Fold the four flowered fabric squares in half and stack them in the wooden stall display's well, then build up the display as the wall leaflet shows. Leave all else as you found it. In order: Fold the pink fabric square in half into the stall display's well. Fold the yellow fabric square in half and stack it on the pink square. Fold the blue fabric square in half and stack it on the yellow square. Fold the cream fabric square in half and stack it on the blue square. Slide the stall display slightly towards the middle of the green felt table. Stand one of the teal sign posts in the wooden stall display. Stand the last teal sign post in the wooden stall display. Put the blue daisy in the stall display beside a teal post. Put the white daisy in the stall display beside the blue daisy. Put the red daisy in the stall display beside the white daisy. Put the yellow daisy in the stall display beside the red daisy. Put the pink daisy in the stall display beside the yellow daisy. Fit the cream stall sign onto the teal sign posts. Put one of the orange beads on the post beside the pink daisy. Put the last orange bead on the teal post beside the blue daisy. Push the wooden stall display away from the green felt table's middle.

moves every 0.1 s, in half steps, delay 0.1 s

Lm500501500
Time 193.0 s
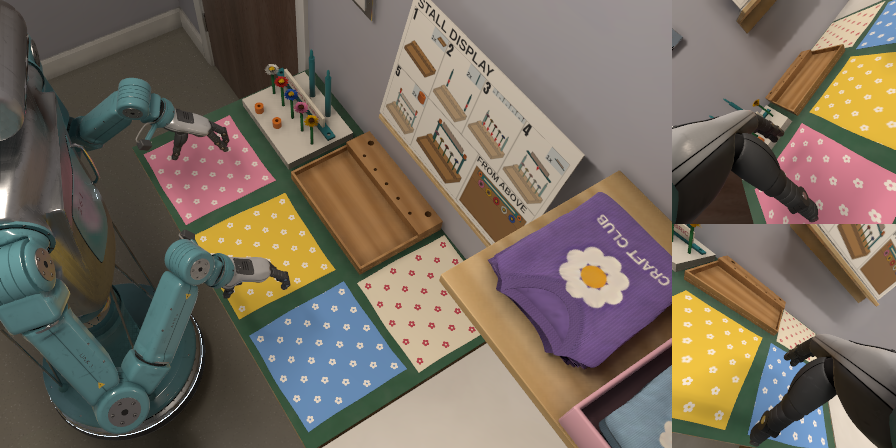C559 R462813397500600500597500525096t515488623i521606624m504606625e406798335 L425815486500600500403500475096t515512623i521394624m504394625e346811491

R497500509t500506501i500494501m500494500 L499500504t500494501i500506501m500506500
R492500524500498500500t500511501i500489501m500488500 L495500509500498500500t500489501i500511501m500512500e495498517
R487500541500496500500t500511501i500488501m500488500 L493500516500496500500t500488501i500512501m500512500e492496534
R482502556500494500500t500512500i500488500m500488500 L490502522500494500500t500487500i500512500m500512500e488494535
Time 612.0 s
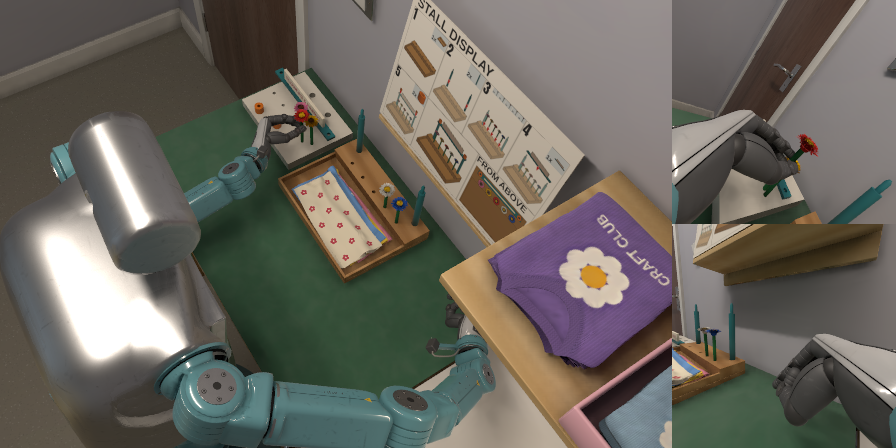C559 R567829398468567567565463567000t521544580i518547624m506544575e528762314 L484814503590519538539501408004t515463624i521445626m504444625e391811423

L561500442500518500500e517500495
L561500444500518500500e518500507
L562502450500518500500e518500511
L561504457500518500500e526500510
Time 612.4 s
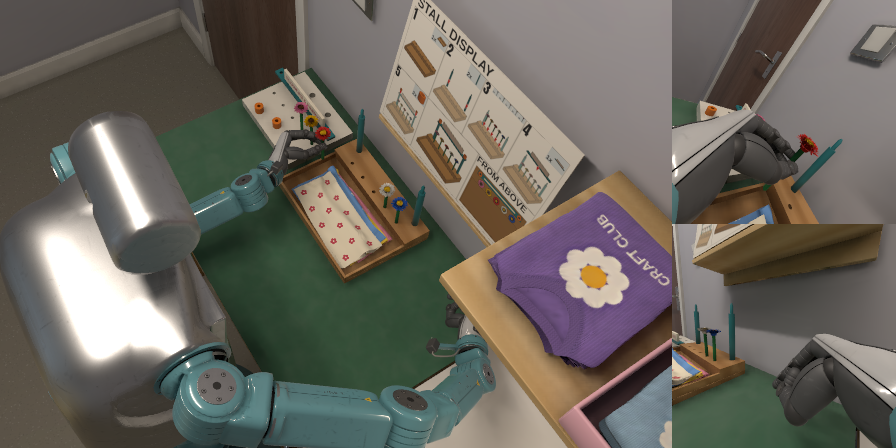C559 R568829398468567567565463567000t521544580i518547624m506544575e528762315 L497814491594519526527501404004t515463624i521445626m504444625e395811422

L560504461500516500500e530498507
L557506466500514500500
L554506470500514500500
L550506473500512500500
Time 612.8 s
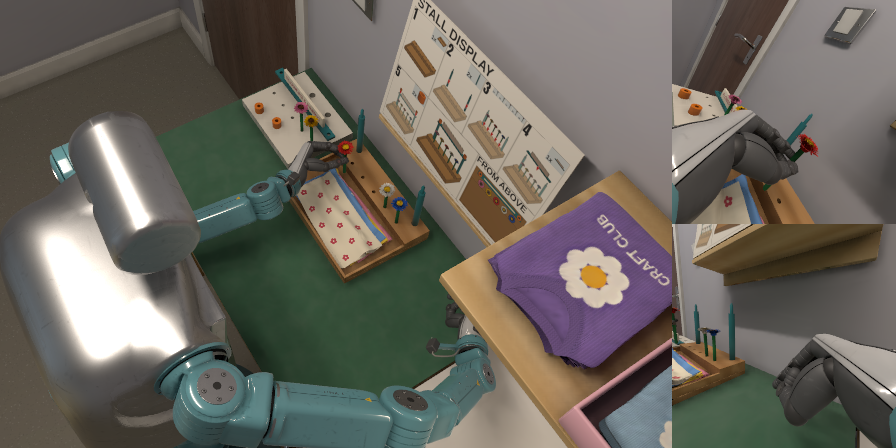C559 R568829398468567567565463567000t521544580i518547624m506544575e528762314 L510815482597519516516501401004t515463624i521445626m504444625e401811423

L545506478500510502500
L539508481500508502500
L534510484500506500500e525496504
L528512487e520496509
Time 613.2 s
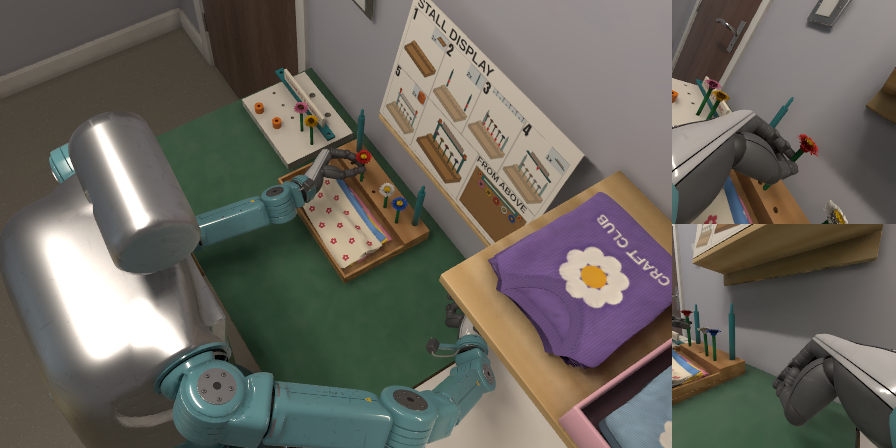C559 R568829398468567567565463567000t521544580i518547624m506544575e528762315 L520816477598520508508502400004t515463624i521445626m504444625e408810424

L525510490500502500500e517496513
L519510493e514496512
L515508495500502500500
L510506498
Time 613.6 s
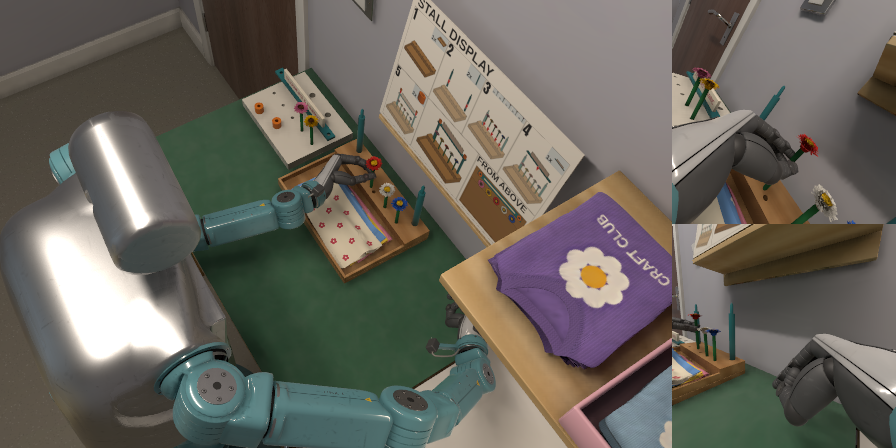C559 R568829398468567567565463567000t521544580i518547624m506544575e528762314 L525819474598519507506502400004t515463624i521445626m504444625e411809426

L506502499
hold
hold
L500500498
L499502496
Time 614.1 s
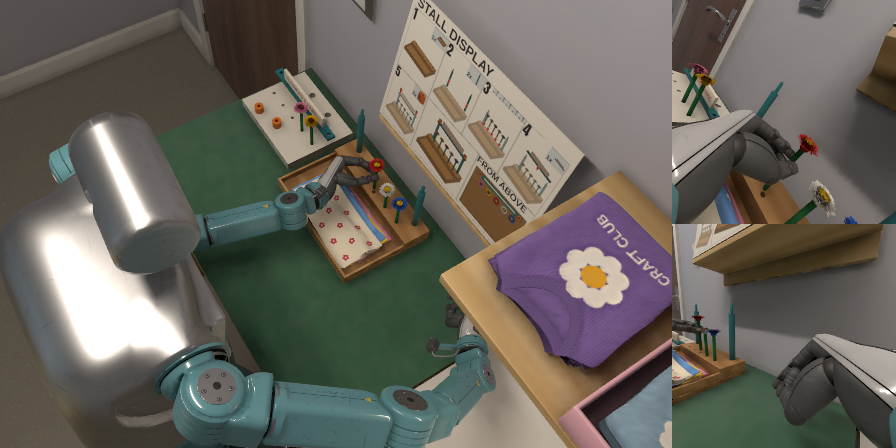C559 R568829398468567567565463567000t521544580i518547624m506544575e528762314 L527819474598519506506502400004t515463624i521445626m504444625e413809426

L501504492
L501506492
L501506494
L500504498
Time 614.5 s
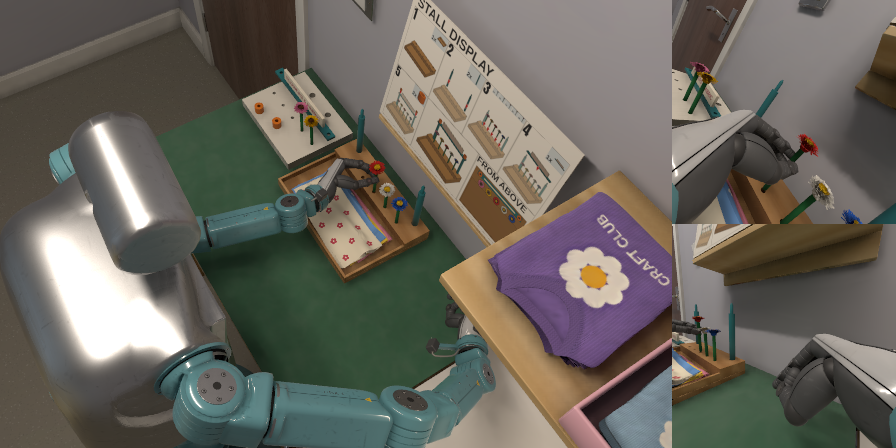C559 R568829398468567567565463567000t521544580i518547624m506544575e528762314 L527820472598520506506502400004t515463624i521445626m504444625e413809425

L500504500e496500513
L500506500e495500519
L500508500e497498517
L500510500
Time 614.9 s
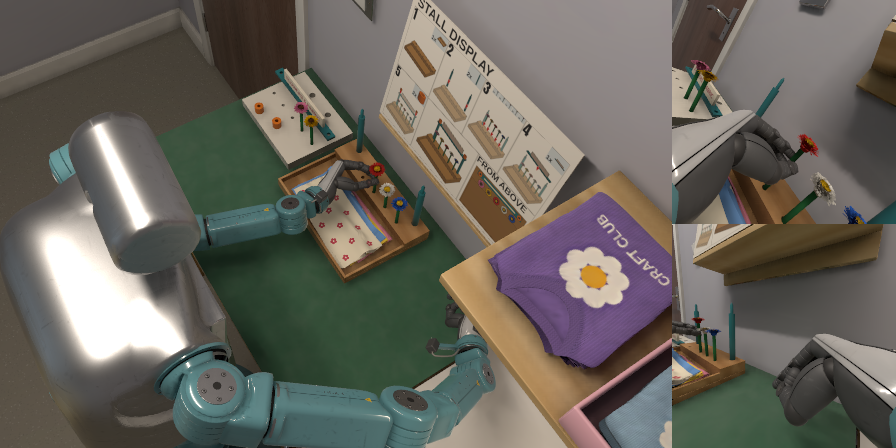C559 R567829398468567567565463567000t521544580i518547624m506544575e528762314 L527821472598519506506502400004t515463624i521445626m504444625e412809427

L500510500
L500510500
L500508500
L500510500
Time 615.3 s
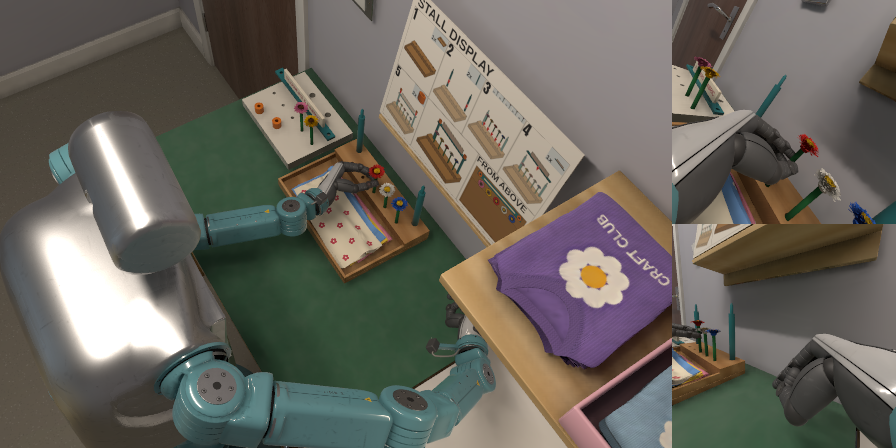C559 R568829398468567567565463567000t521544580i518547624m506544575e528762315 L527823472598519506506502400004t515463624i521445626m504444625e412809427

L500510500
L500508500
L500508500
L500510500
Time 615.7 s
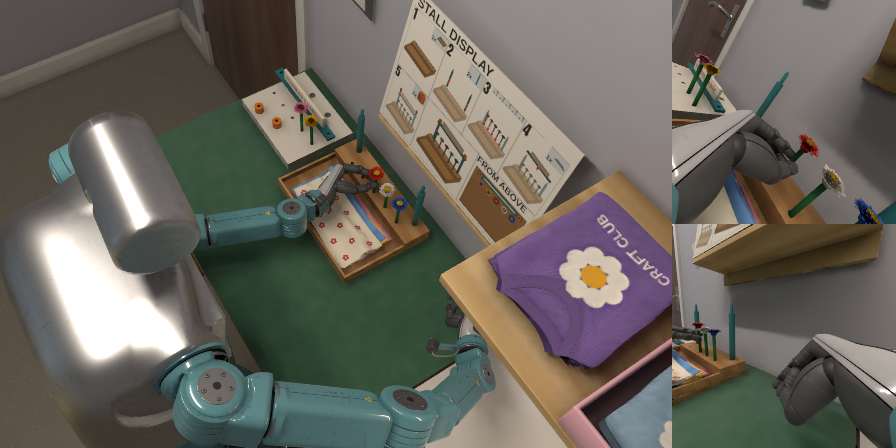C559 R568829398468567567565463567000t521544580i518547624m506544575e528762315 L527825472598519506506502400004t515463624i521445626m504444625e413809427

L500510500
L500508500
L500508500
L500508500
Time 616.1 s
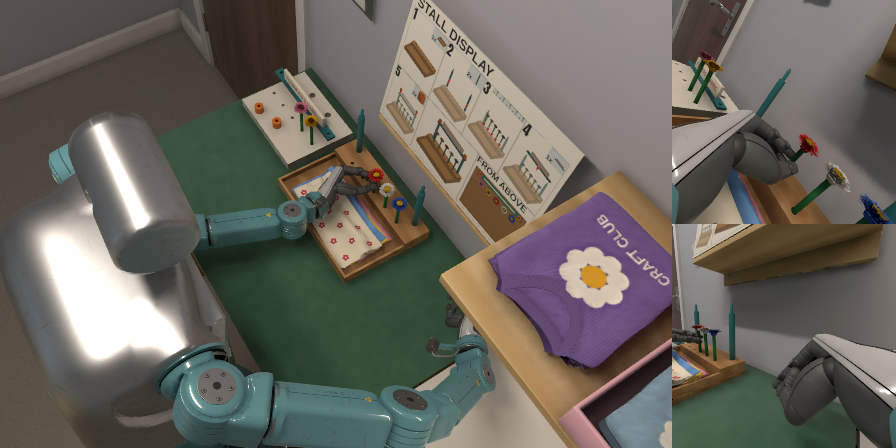C559 R567829398468567567565463567000t521544580i518547624m506544575e528762315 L527827472598519506506502400004t515463624i521445626m504444625e413808428

L500508500
hold
L500500500t499492497m500501500
hold
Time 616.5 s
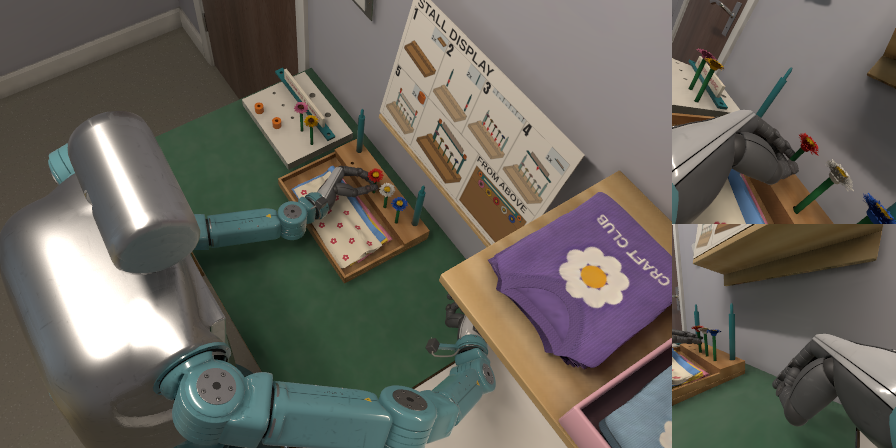C559 R567829398468567567565463567000t521544580i518547624m506544575e528762315 L527828472598519506506502400004t516463624i521445626m504444625e413808428

hold
hold
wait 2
Lt500495499i500504499
Lt500499500i500501500m500501500
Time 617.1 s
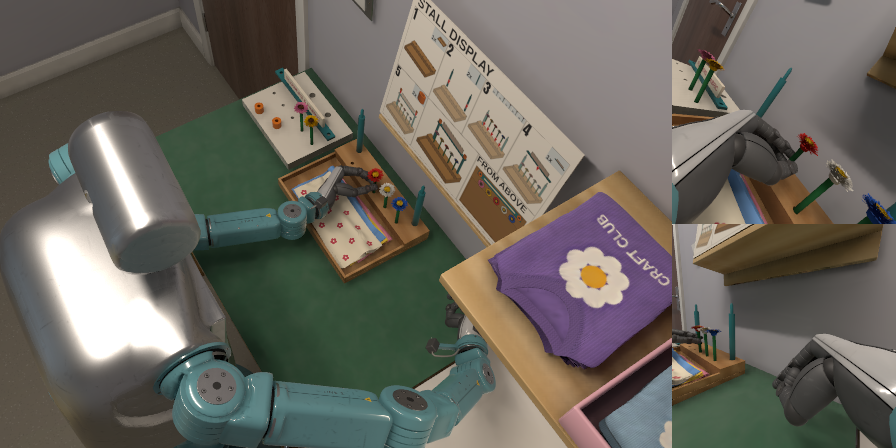C559 R567829398468567567565463567000t521544580i518547624m506544575e528762315 L527828472598519506506502400004t515462624i521445626m504443625e413808428

Lt500501500i500499500m500499500
L502500498t500501500m500498500
Lt500502500i500498500m500498500
Lt500503500i500498500m500497500
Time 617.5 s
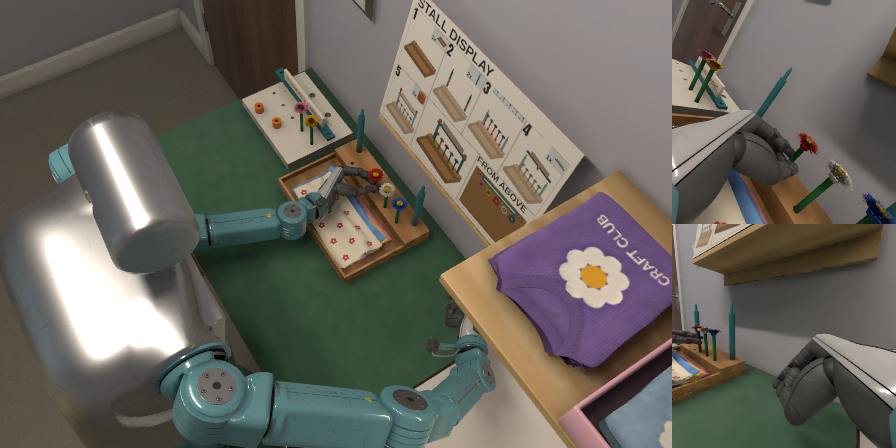C559 R567829398468567567565463567000t521544580i518547624m506544575e528762315 L527828472598520506506502400007t515464624i521443626m504441625e413808428

Lt500505500i500494499m500495500
hold
Lm500498500
Li500499500
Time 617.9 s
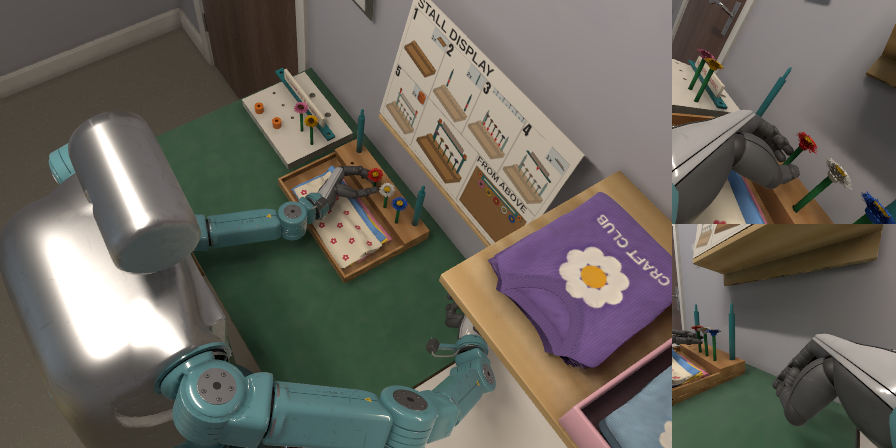C559 R568829398468567567565463567000t521544580i518547624m506544575e528762315 L527828472598520506506502400016t515468624i521437625m504437625e413808428

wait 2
L498500500
L492498499
L486498499
L477498498
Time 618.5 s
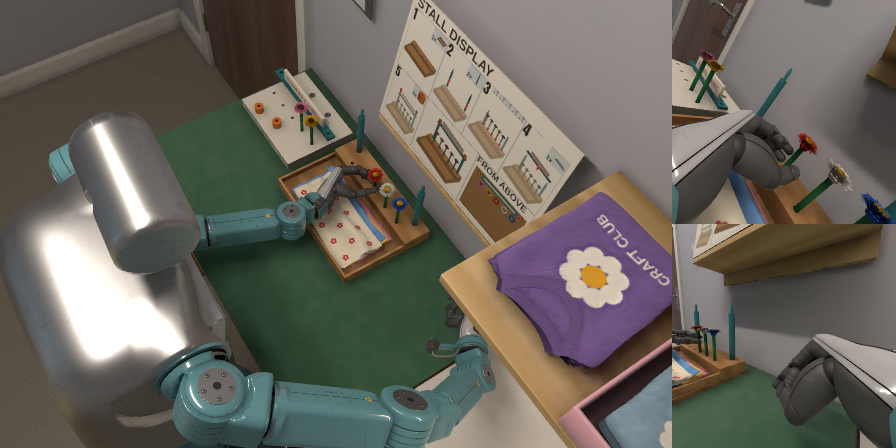C559 R568829398468567567565463567000t521544580i518547624m506544575e528762315 L526827472598519506506501400017t515469624i521437625m504437625e412809427

L471496497
L465494500
L460494503500498500500
L453494510500492500500
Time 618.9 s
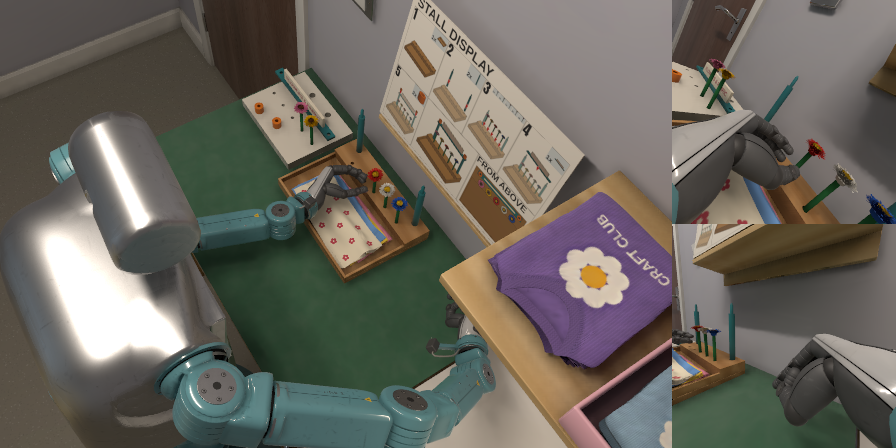C559 R568829398468567567565463567000t521544580i518547624m506544575e528762315 L519827472598520506506502400017t515469624i521437625m504437625e406810426

L448494515500486500500
L443492524500484500500
L439492533500482500500
L438494539500482498500
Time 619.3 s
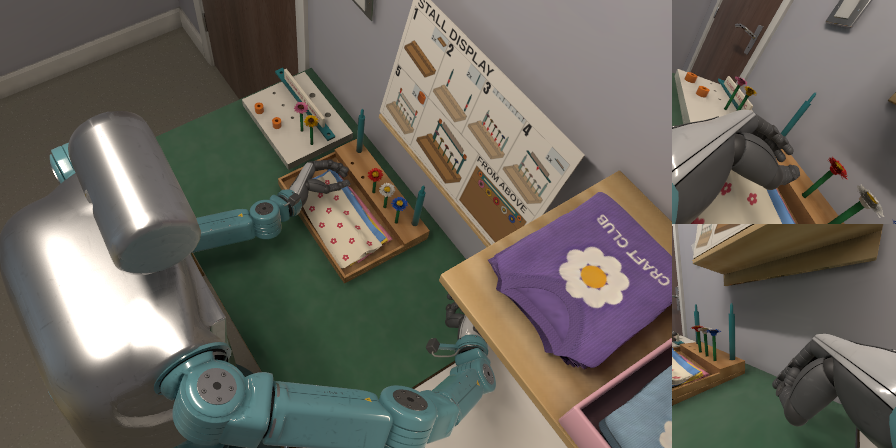C559 R568829398468567567565463567000t521544580i518547624m506544575e528762315 L510825475597520514514501401017t515469624i521437625m504437625e398811424

L443494545500482498500e468500504
L450496550500484498500
L453500553500484500500
L453504557500484500500
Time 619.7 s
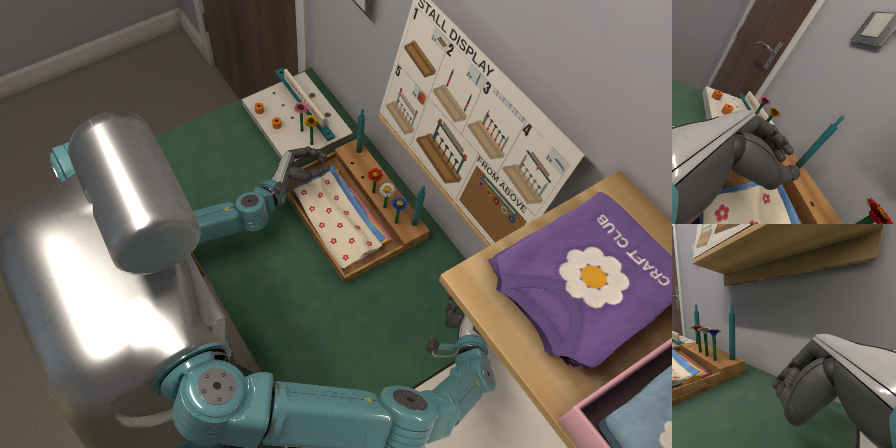C559 R567829398468567567565463567000t521544580i518547624m506544575e528762315 L497824485595519526526501403017t515469624i521437625m504437625e392811424

L454504559500484500500
L458506558500484500500
L463508553500486500500
L469508544500488500500e497498515
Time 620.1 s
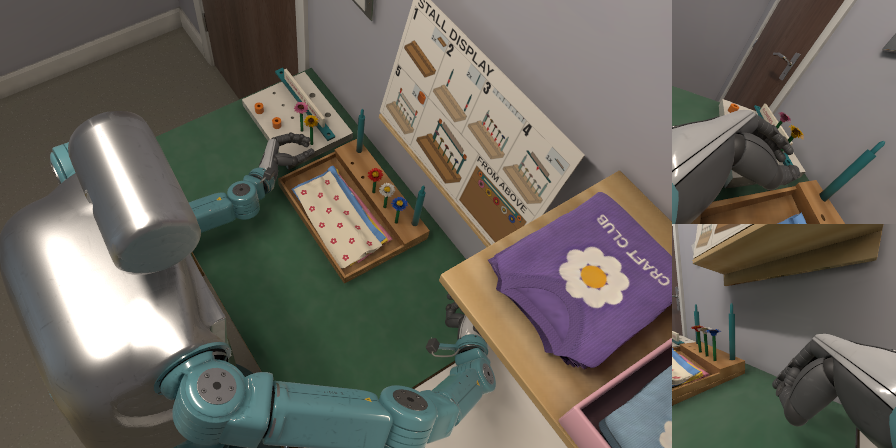C559 R568829398468567567565463567000t521544580i518547624m506544575e528762315 L487825499591519537538501408017t515469624i521437625m504437625e389811426

L478508536500490500500e500498514
L491506532500492500500e509498515
L503506530
L515508528
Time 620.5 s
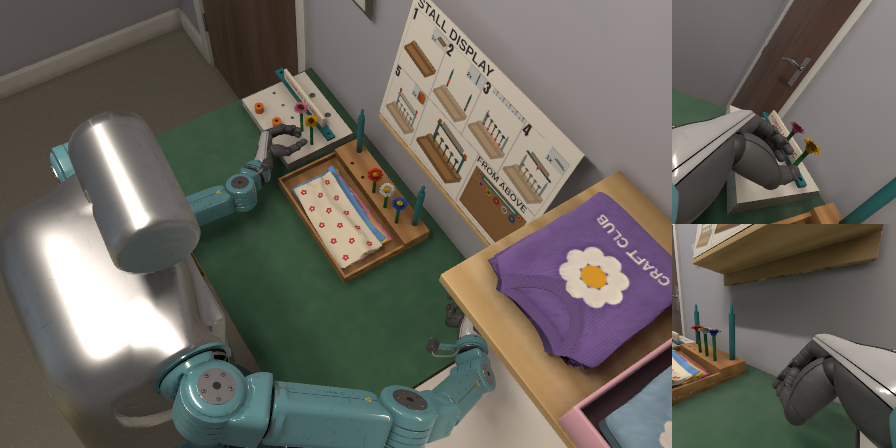C559 R568829398468567567565463567000t521544580i518547624m506544575e528762315 L483827507588519543544501410017t515469624i521437625m504437625e389810429

L522508522
L521506517
L518504511
L515504505
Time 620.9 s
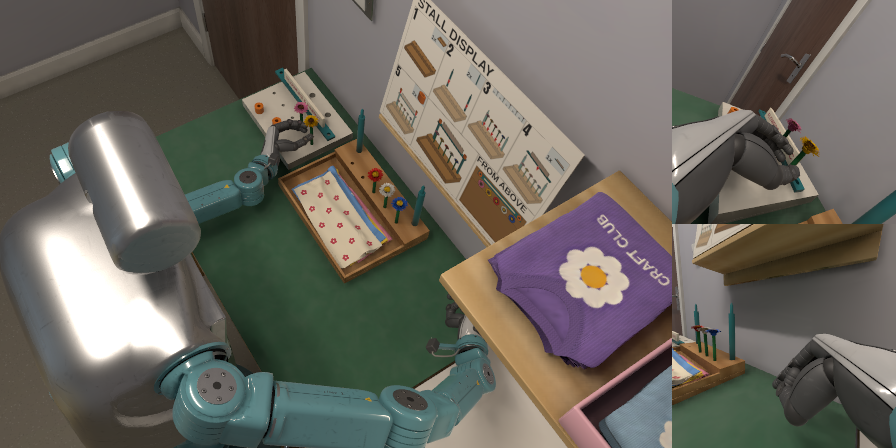C559 R568829398468567567565463567000t521544580i518547624m506544575e528762315 L486828511588519543544501410017t515469624i521437625m504437625e394810432

L511502502
L506502501
hold
hold
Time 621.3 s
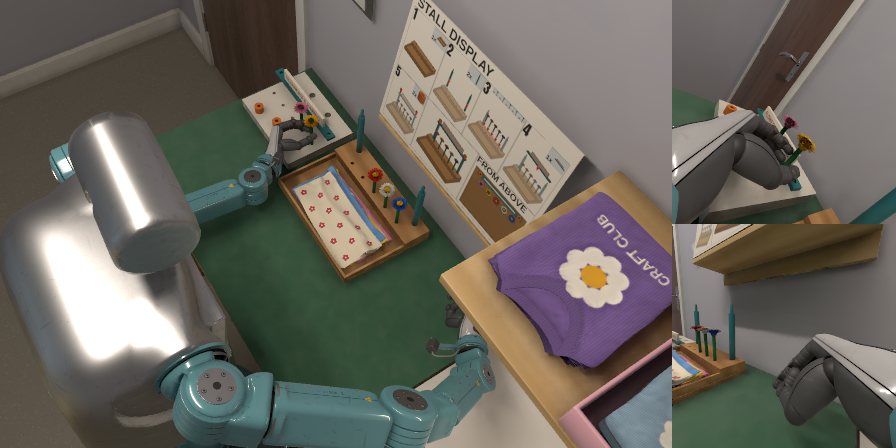C559 R568829398468567567565463567000t521544580i518547624m506544575e528762315 L489829512588519543544501410017t515469624i521437625m504437625e397810433

Lm500501500
L498500502t500495500i500505500m500505500
hold
L498500502i500505500m500505500
Lt500496500i500505500m500505500
Lt500496500i500505500m500505500
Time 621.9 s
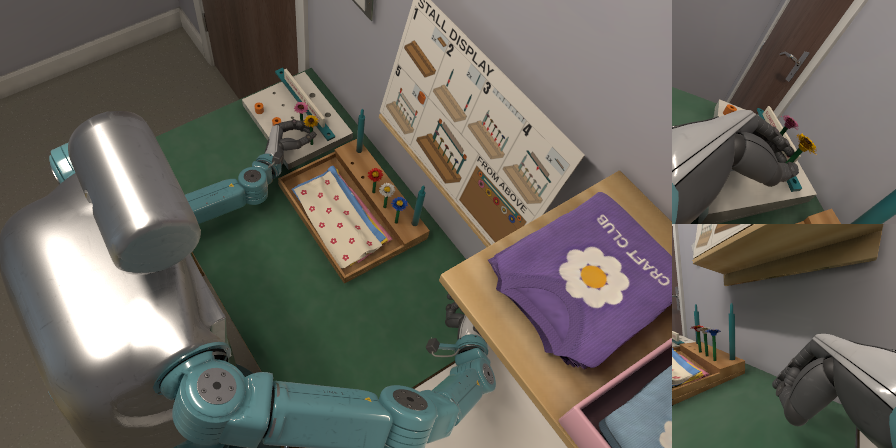C559 R568829398468567567565463567000t521544580i518547624m506544575e528762315 L489829512588519543544501410008t515464624i521442625m504442625e397810433

Lt500501500i500506500m500506500
Lt501497499i499502499m500501499
Lt501492497i499503498m501501498
hold
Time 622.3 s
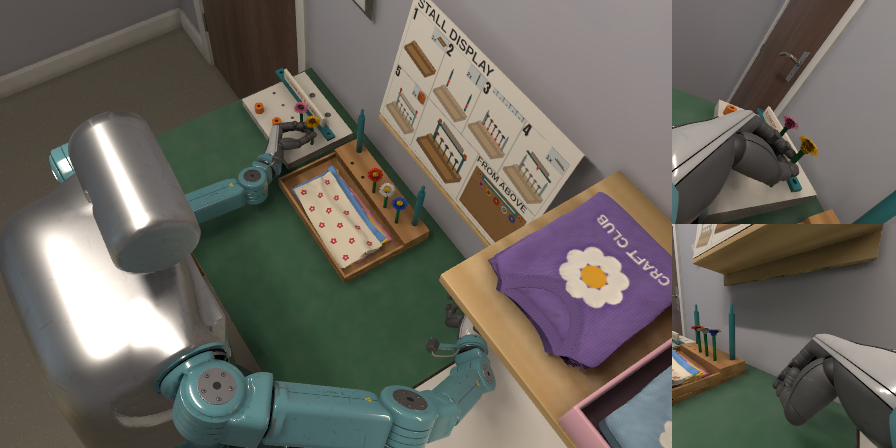C559 R568829398468567567565463567000t521544580i518547624m506544575e528762315 L489829512588519543544501410005t515466625i522446626m504446626e397810433

Lt501491498i500504499m500503499
hold
hold
hold
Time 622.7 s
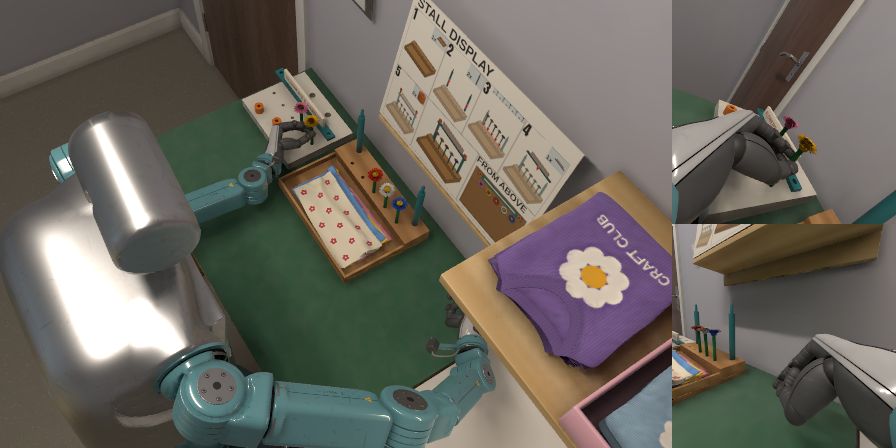C559 R568829398468567567565463567000t521544580i518547624m506544575e528762315 L489829512588519543544501410004t515463624i521444626m504445626e397810433

L500494500
L500486500
L500478500498498498500
L500472500
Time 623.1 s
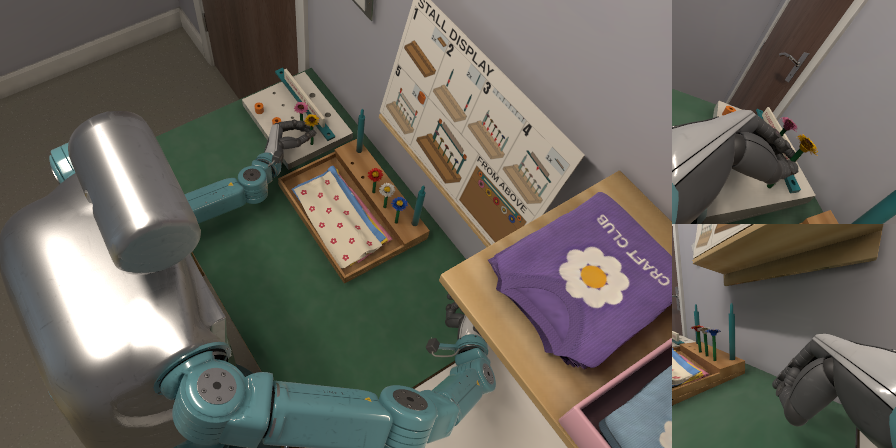C559 R568829398468567567565463567000t521544580i518547624m506544575e528762315 L489828512588519543544501410003t515463625i521444626m504445626e397810433

L502464498500500500500
L505460493500504500500
L513460483500506500500
L521466472500510500500e495500505
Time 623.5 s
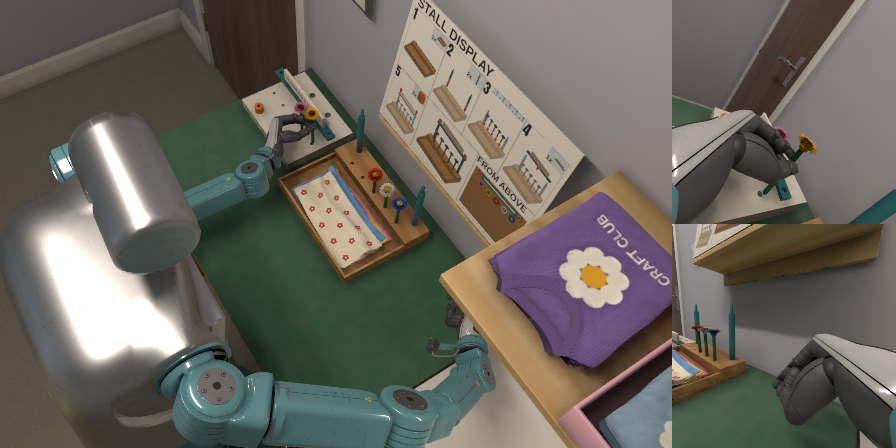C559 R568829398468567567565463567000t521544580i518547624m506544575e528762315 L489820512588519543544500410003t515463625i521444626m504445626e396810433

L534478463500512500500e501500506
L546486459500516500500
L553490458500516500500
L555494456500516502500
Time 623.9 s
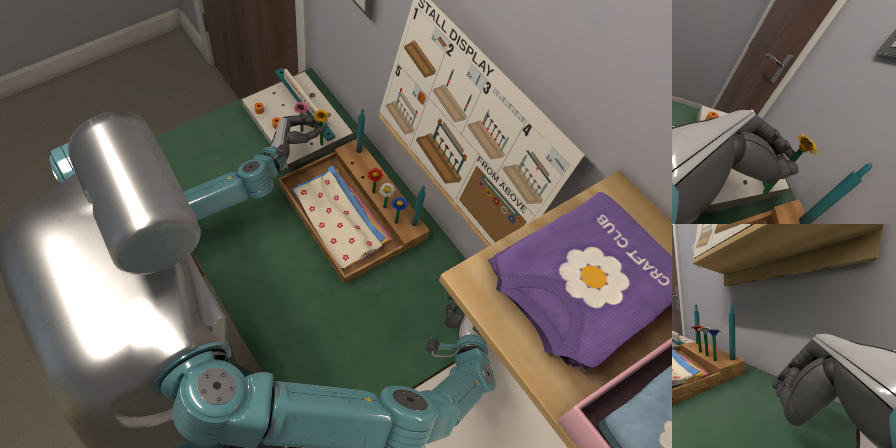C559 R567829398468567567565463567000t521544580i518547624m506544575e528762314 L496815504592519535536500407003t515463625i521444626m504445626e396810434

L551500456500516502500
L547502457500516500500e515498503
L540504460498516500500
L536506463498514502500
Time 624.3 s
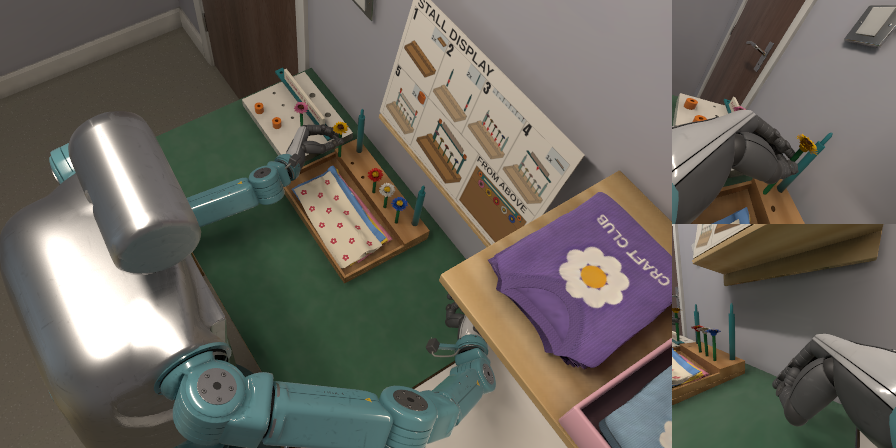C559 R568829398468567567565463567000t521544580i518547624m506544575e528762314 L507814495595520525525500403003t515463625i521444626m504445626e401810433

L533508468500512502500
L532508474500510500500
L529510479
L525510483500504500500
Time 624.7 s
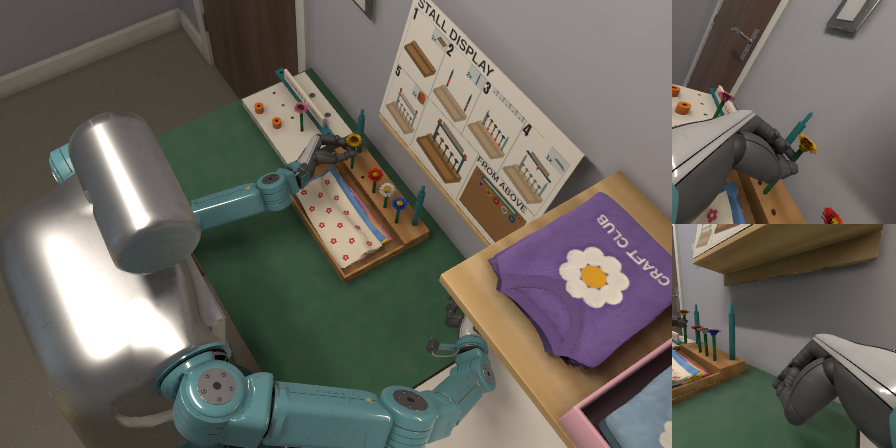C559 R568829398468567567565463567000t521544580i518547624m506544575e528762314 L513816488596521517517500401003t515463625i521444626m504445626e404809433

L522510488
L517510491
L513508494
L509506496t500493498i499505498
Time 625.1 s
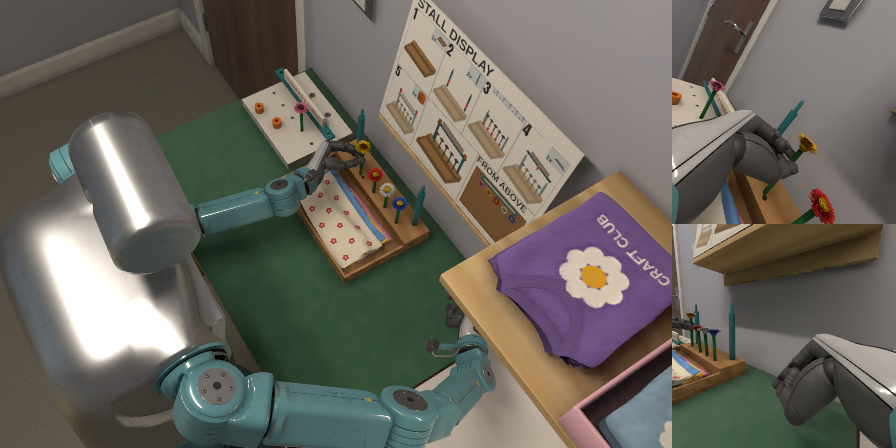C559 R568829398468567567565463567000t521544580i518547624m506544575e528762314 L519818485597521514515500401003t515463625i521444626m504445626e408809431

L506504499
hold
hold
hold
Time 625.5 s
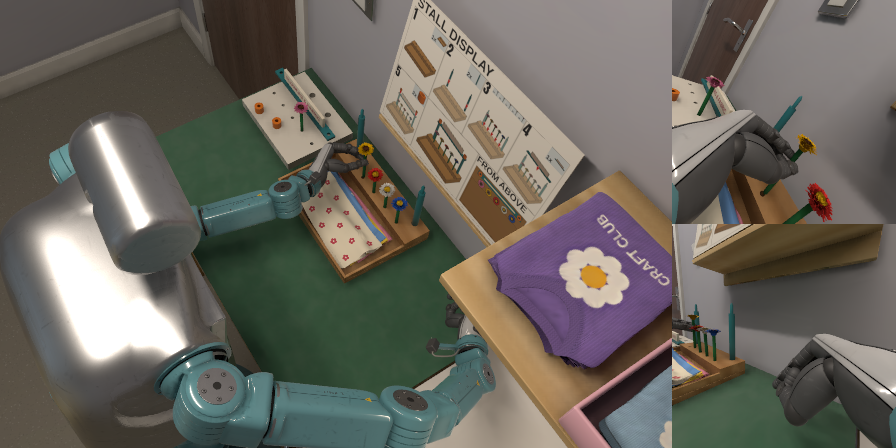C559 R568829398468567567565463567000t521544580i518547624m506544575e528762314 L521819484597521514515500401003t515463625i521445626m504445626e410809430

L498502500
L498506502
L498506502
L500506502
L500506500
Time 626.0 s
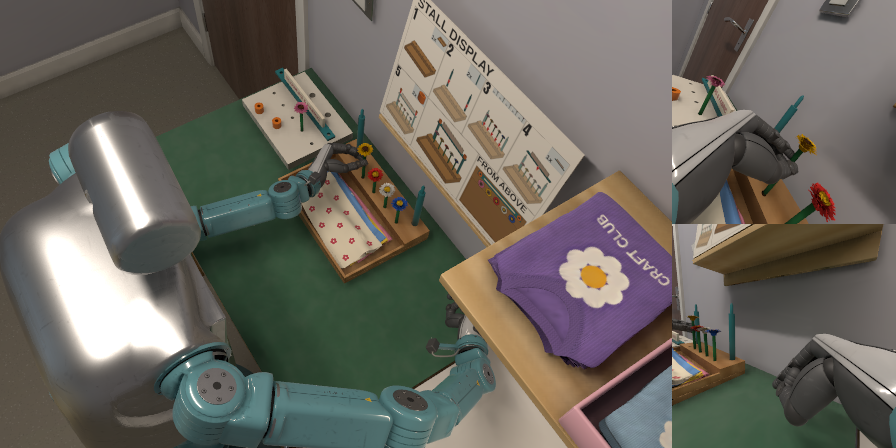C559 R568829398468567567565463567000t521544580i518547624m506544575e528762314 L520820484597521514515500401003t515463625i521445626m504445626e410809430

L500508500
L500508500
L500508500
L500508500e497498507
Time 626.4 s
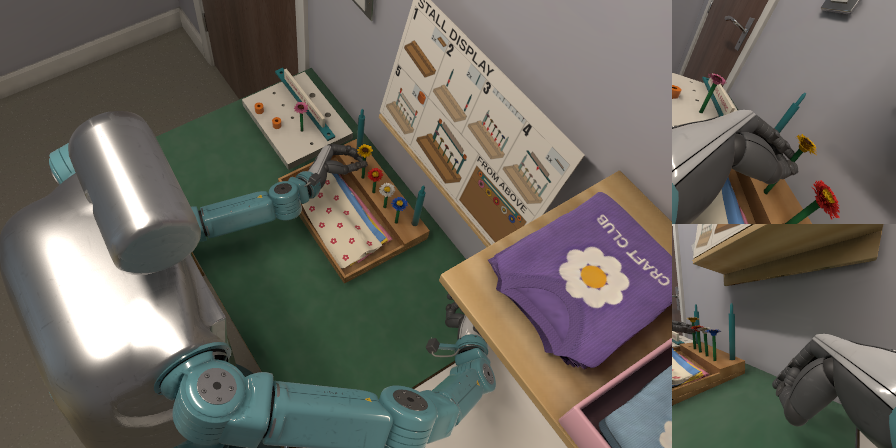C559 R568829398468567567565463567000t521544580i518547624m506544575e528762314 L520821484597521514515500401003t515463625i521445626m504445626e410809430

L500510500
L500510500
L500510500
L500508500
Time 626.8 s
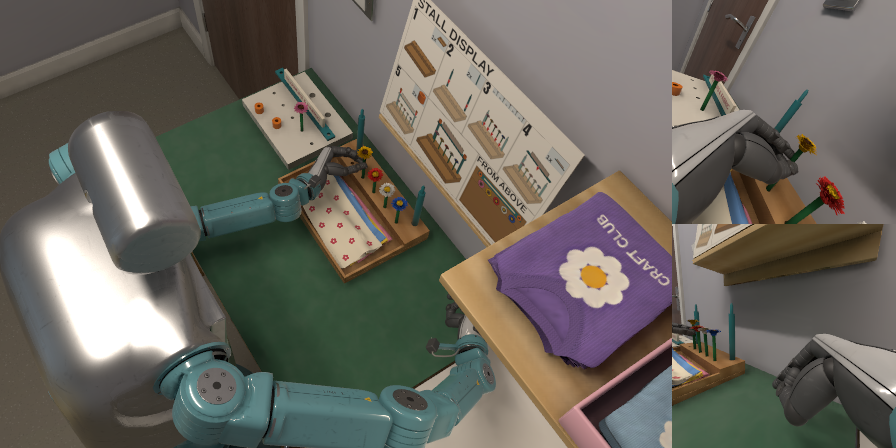C559 R568829398468567567565463567000t521544580i518547624m506544575e528762315 L520823484597521514515500401003t515463625i521445626m504445626e410809431

L500508500
L500508500
L500510500
L500510500
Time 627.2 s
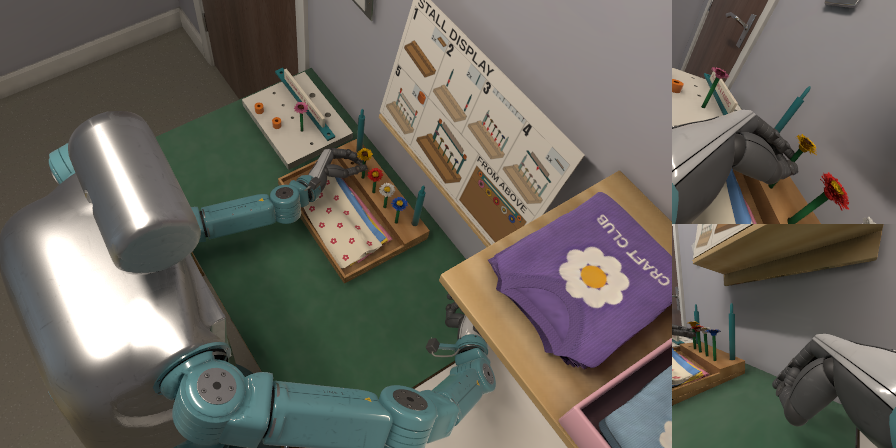C559 R568829398468567567565463567000t521544580i518547624m506544575e528762315 L520825484597521514515500401003t515463625i521445626m504445626e410809430

L500510500
L500508500
L500506500
L500504500t499493497m501502499
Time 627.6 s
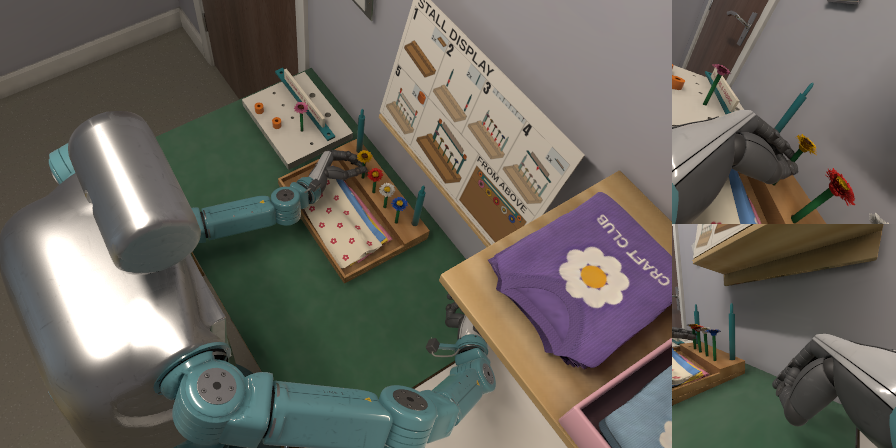C559 R568829398468567567565463567000t521544580i518547624m506544575e528762315 L520827484597521514515500401003t515463625i521445626m504445626e411809430

L500506500
L500508500
L500500500
hold
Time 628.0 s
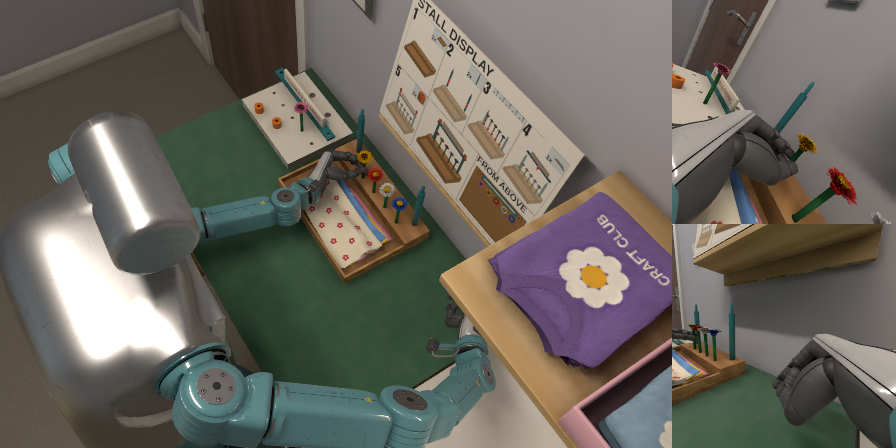C559 R567829398468567567565463567000t521544580i518547624m506544575e528762315 L520827485597521514515500401003t515463624i521445626m504445626e411808430

hold
hold
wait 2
Lt500494499i500504499
Lt500497500i500502500m500501500
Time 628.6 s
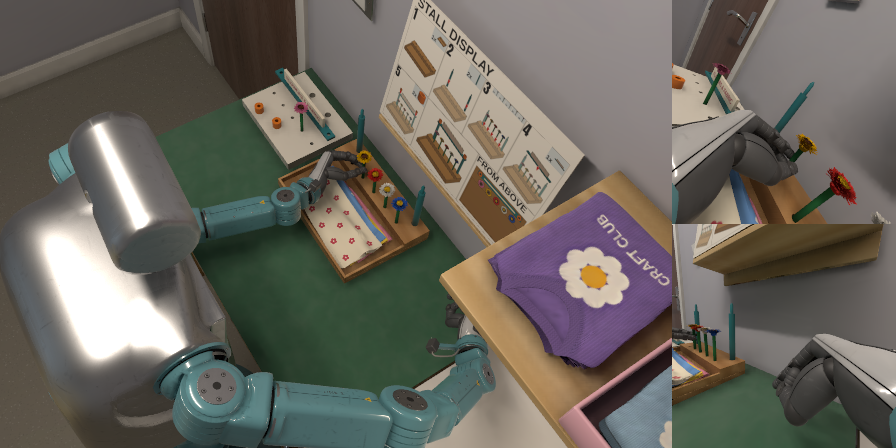C559 R567829398468567567565463567000t521544580i518547624m506544575e528762315 L520827485597521514515500401004t514463624i521445626m504445626e411809430

Lt500501500i500499500m500499500
hold
Lt500502499i500498499m500498499
Lt500502500i500497500m500497500
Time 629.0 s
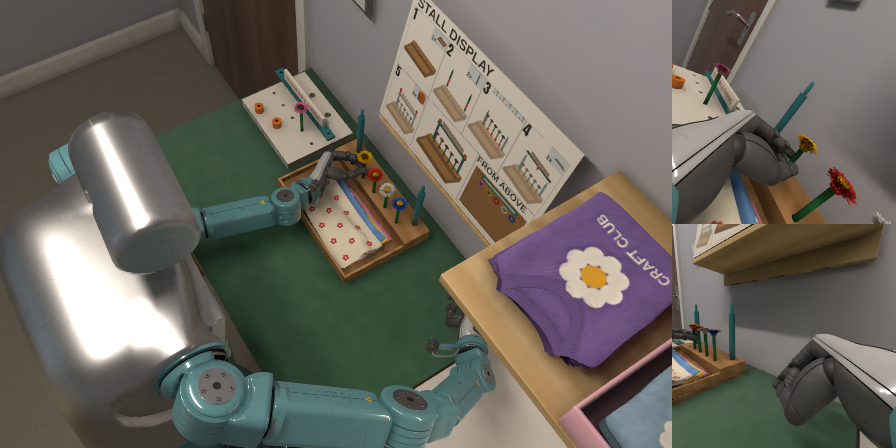C559 R568829398468567567565463567000t521544580i518547624m506544575e528762315 L520827484597521514515500401006t515465624i521443626m504444626e411809430

Lt500505500i500495500m500495500
Lt500504500i500494500m500494500
Lt500502500i500496500
hold
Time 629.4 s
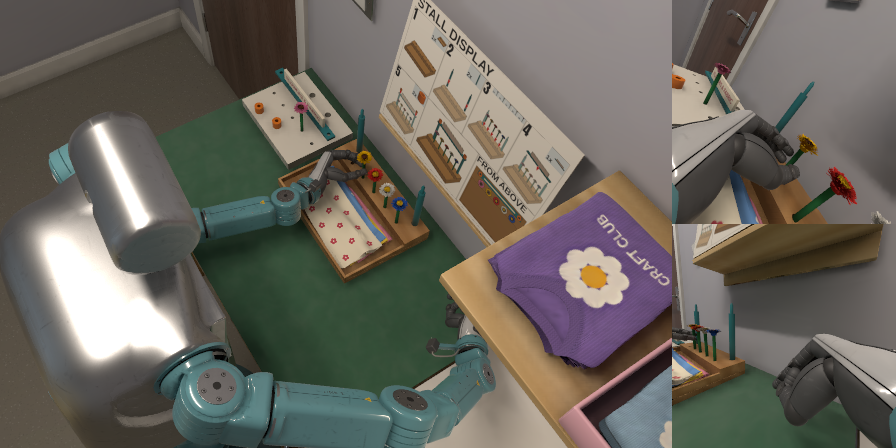C559 R568829398468567567565463567000t521544580i518547624m506544575e528762315 L520827485597521514515500401016t515469624i521438625m504438625e411809430

hold
hold
hold
L496500499
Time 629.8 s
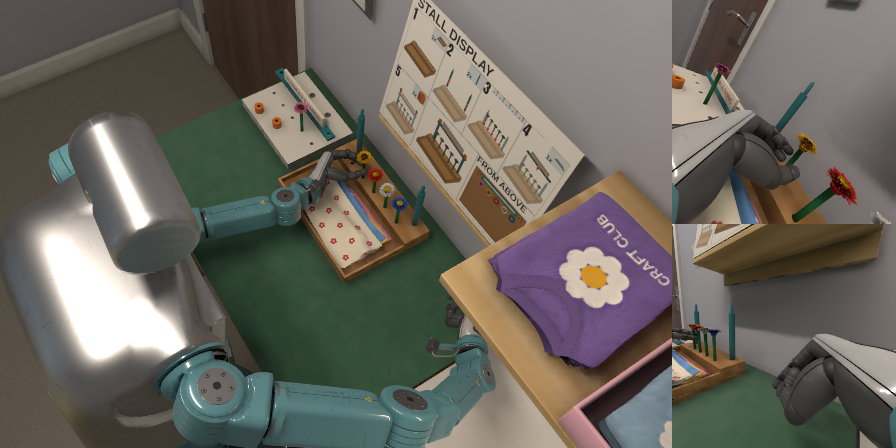C559 R568829398468567567565463567000t521544580i518547624m506544575e528762315 L520827485597521514515500401017t515469624i521437626m504437625e411809430

L487498496
L479496496
L473494495
L467496496
